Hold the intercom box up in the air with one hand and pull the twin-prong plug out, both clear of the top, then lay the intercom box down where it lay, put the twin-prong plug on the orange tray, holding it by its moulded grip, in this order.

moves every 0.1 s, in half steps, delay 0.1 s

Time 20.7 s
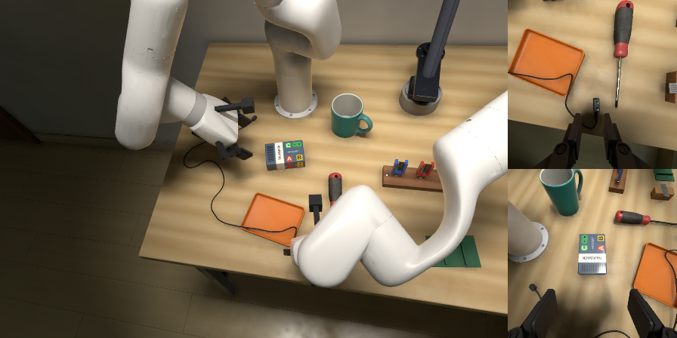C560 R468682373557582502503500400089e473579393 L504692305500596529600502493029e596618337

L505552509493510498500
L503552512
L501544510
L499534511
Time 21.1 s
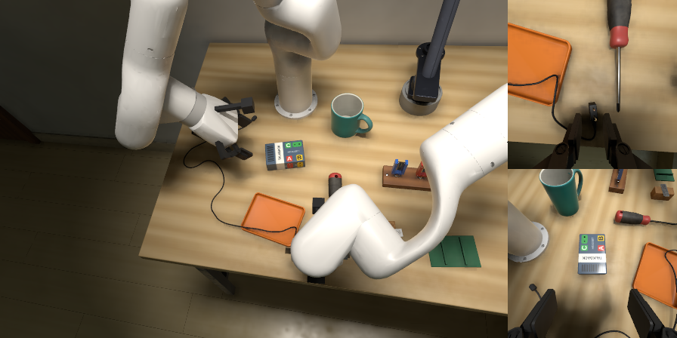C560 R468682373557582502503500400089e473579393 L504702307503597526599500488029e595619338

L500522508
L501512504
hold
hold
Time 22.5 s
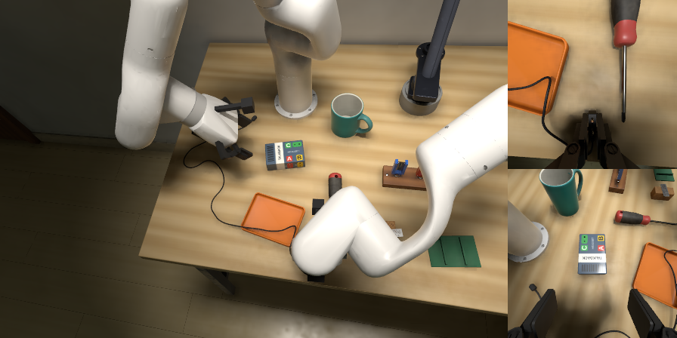C560 R468682373558582502503500400089e473579393 L504705308503597526599500488010e595619338

L500492500
L499482502500498500500
L500470506500494500500
L498464515500484500500
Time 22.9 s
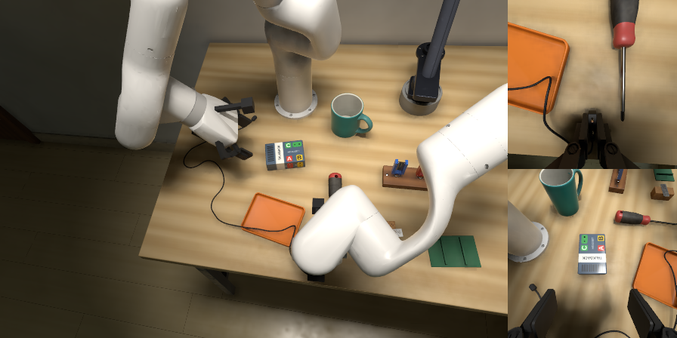C560 R468682373558582502503500400089e473579393 L504703308503597526599500489010e596617339

L495468528500470500500e509454525
L493482541499458498500
L488490549500450500500
L483492544498446501500
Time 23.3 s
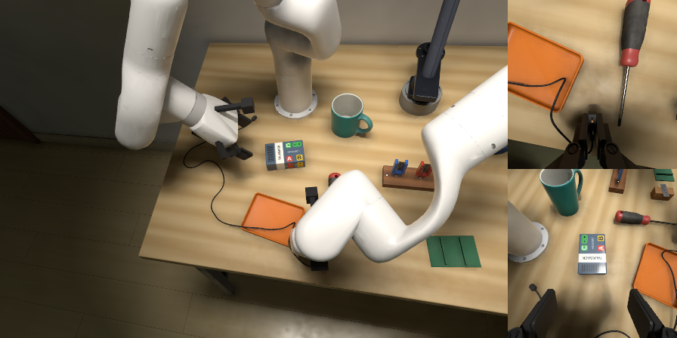C560 R468682373558582502503500400089e473579393 L503698314498597526599500510010e597608344

L477494544500446500500
L471500547500448500500
L468500542500448500500
L464500537501446502500
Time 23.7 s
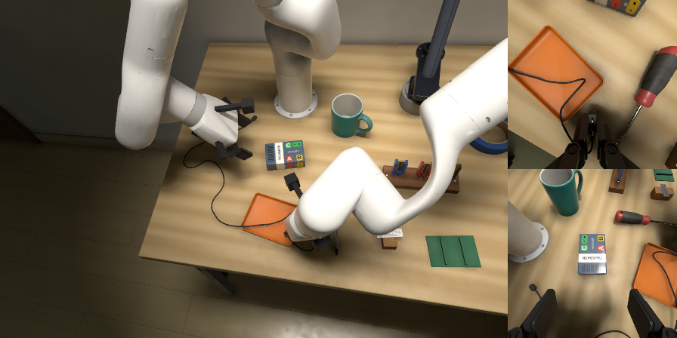C560 R468682373558582502503500400089e473579393 L498697322489597523590500544010e598604349

L459500534500446500500
L458504530500446500500
L454504529498446501500
L456506522498448501500
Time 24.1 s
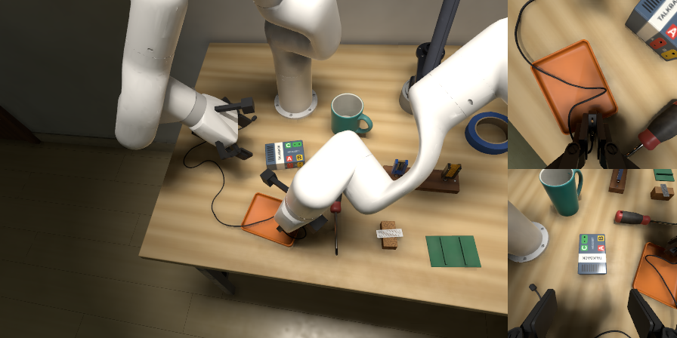C560 R468682373558582502503500400089e473579393 L491697329482597518568499573010e595604355

L458504520498452501500
L465504516500462500500
L476504511501476502500
L488502503499488502500
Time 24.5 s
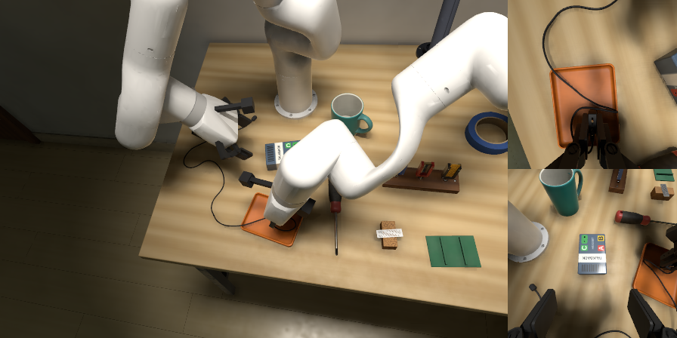C560 R468682373557582502503500400089e473579393 L483698332477597512544499590010e592608359

hold
L501500502500498500500
hold
hold
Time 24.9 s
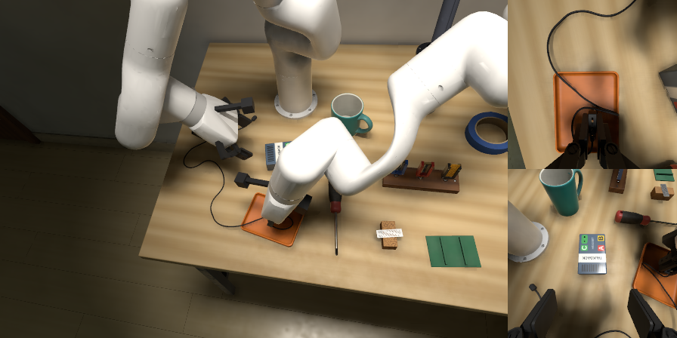C560 R468682373558582502503500400089e473579393 L482698332476597510540500591010e592608359

hold
L499504498
L501508498
L504516493
L508522492
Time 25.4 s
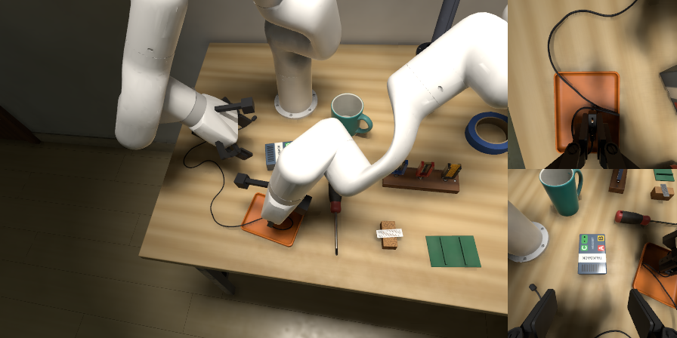C560 R468682373558582502503500400089e473579393 L482699332476597510540500591010e592608359

L508524492
L505520496
L499512498
hold
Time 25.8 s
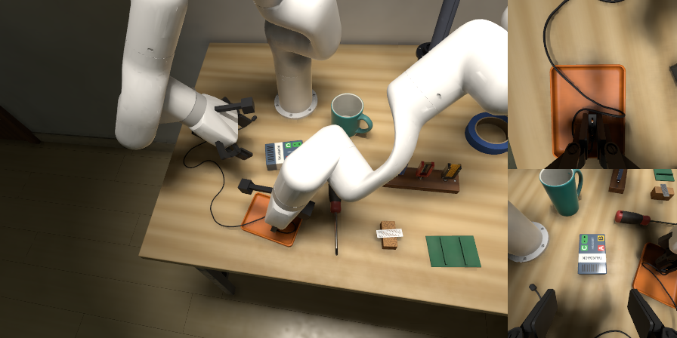C560 R468682373558582502503500400089e473579393 L484703331476597511540500591010e592609358

hold
L500500500
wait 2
L500500500500500500518
hold
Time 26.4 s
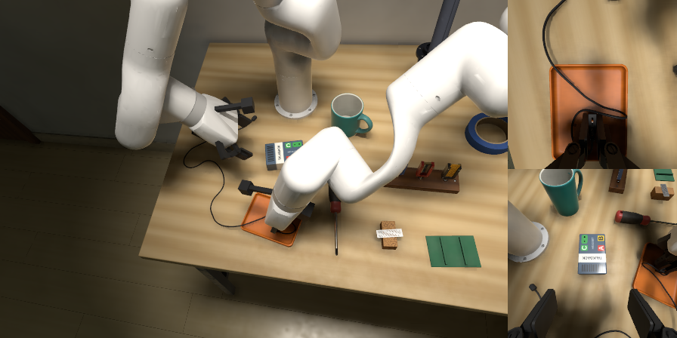C560 R468682373558582502503500400089e473579393 L483704331476597510540500591010e592609358

hold
hold
hold
hold
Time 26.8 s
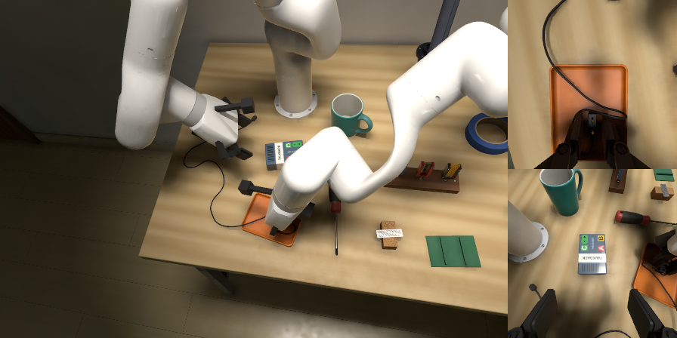C560 R468682373558582502503500400089e473579393 L483704330476597510540500591028e592609358

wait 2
L500496500
L502492499
L506480498
L509468495
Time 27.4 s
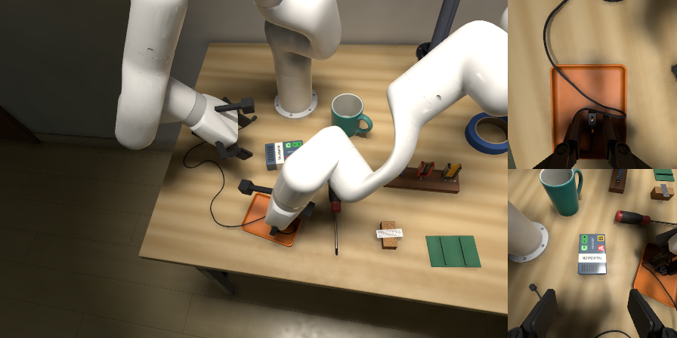C560 R468682373558582502503500400089e473579393 L484702330476597511540500591028e592608358

L511456495e513472509
L514448492
L525438493
L532426487
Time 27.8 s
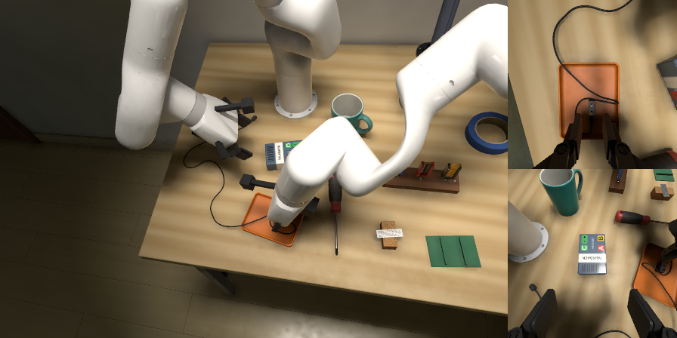C560 R468682373558582502503500400089e473579393 L487693330476597511541500591028e596602359

L535418484
L536426486
L528446488
L518464491
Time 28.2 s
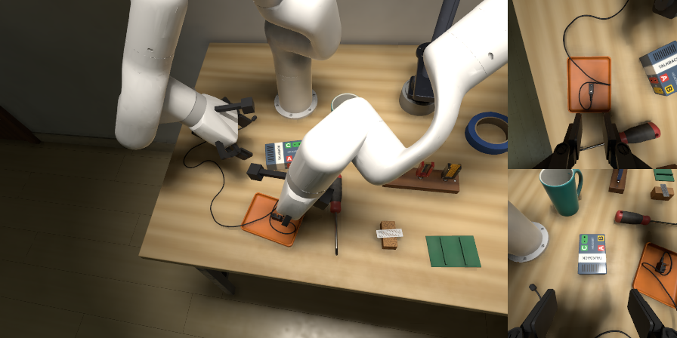C560 R468682373558582502503500400089e473579393 L493679327475596510540501592028e603593360

hold
hold
L500498500
hold
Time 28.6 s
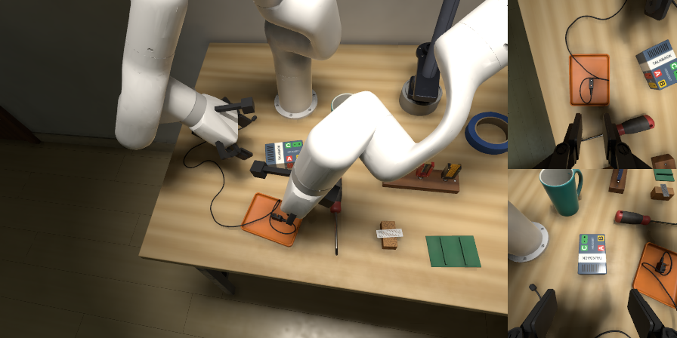C560 R468682373558582502503500400089e473579393 L494677326476597510540500591028e604592360

hold
hold
hold
hold
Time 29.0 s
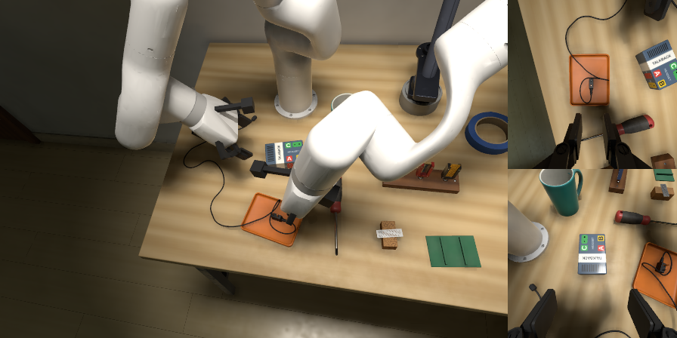C560 R468682373557582502503500400089e473579393 L494677327476597510540500591028e604592360

hold
hold
hold
hold
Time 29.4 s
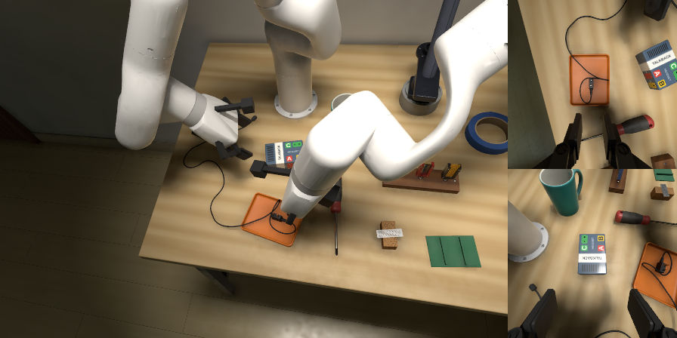C560 R468682373557582502503500400089e473579393 L494677327476597510540500591028e604592360

done
